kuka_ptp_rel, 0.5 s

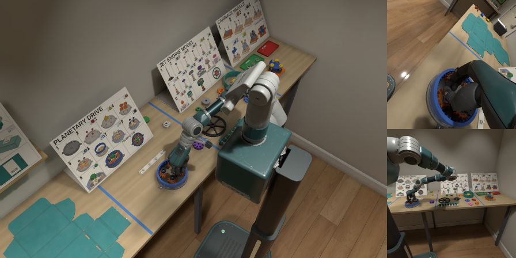R joints 51 50 -88 119 67 -42 -20, 341 -11 62, -1 2 -100, 7 100 2, 1, tips 25 48 118, 23 64 125, 6 65 125, -10 41 62, -21 39 56. Torso joints 828. Base. Camera -124 603 1351, 33 -52 -79, -84 -54 0

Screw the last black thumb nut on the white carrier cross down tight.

PTP_REL {A1 -0.06, A2 -0.23, A3 0.05, A4 0.25, A5 -0.63, A6 -0.29, A7 0.68}
GRIP(37.8)
SET_thumb({thumb_x -1.8, thumb_y -4.9, thumb_z 0.7})
SET_index({index_x 0.0, index_y 1.0, index_z 0.0})
SET_middle({middle_x 0.1, middle_y 1.7, middle_z -0.1})
SET_ring({ring_x 0.1, ring_y -1.1, ring_z 0.5})
SET_little({little_x -0.1, little_y -0.3, little_z 1.5})
SET_base({forward 0.4, left -0.7, turn_left -0.10})
